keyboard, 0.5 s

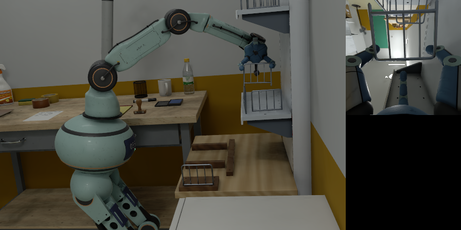R 295 185 1590, -16 14 -98, 84 -50 -21, 93, tips 0 -64 146, 53 30 146, -33 19 145. Base. Camera 1337, -2 23 97, 100 9 0

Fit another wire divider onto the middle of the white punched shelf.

> d19 f52 w12 i13 l2 x15
